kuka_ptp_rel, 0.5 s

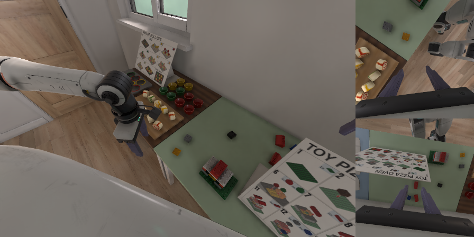R joints 130 59 -106 106 -65 103 -106, 401 -300 318, 0 0 -100, 46 89 0, 44. L joints 100 65 -107 138 -93 82 -1, 307 235 112, 0 0 -100, -96 -28 0, 76. Torso joints 308. Base. Head 20 50. Camera 143 26 533, 60 22 -77, 34 -94 0

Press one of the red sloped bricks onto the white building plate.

R: PTP_REL {A1 0.06, A2 0.20, A3 0.03, A4 0.16, A5 0.01, A6 0.12, A7 0.01}
L: PTP_REL {A1 -0.09, A2 -0.23, A3 0.07, A4 -0.29, A5 0.01, A6 -0.18, A7 -0.55}
SET_base({forward 1.0, left 0.0, turn_left 1.71})
